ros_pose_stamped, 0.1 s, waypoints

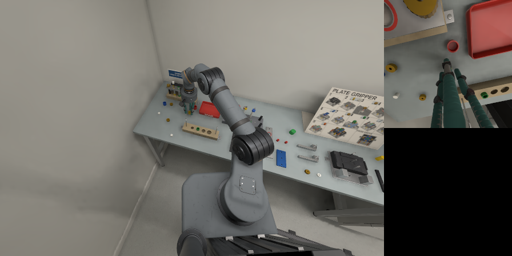R 657 155 29, 1 1 -100, 17 -99 -1, 35. Camera 9 166 825, 54 -2 -84, -5 -100 0
pose: {position: {x: 0.6568, y: 0.1546, z: 0.0294}, orientation: {x: -0.996, y: -0.086, z: -0.004, w: 0.004}}
gripper: {position: 0.0353}

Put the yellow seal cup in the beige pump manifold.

pose: {position: {x: 0.6568, y: 0.1543, z: 0.0295}, orientation: {x: -0.996, y: -0.086, z: 0.002, w: 0.000}}
gripper: {position: 0.0104}
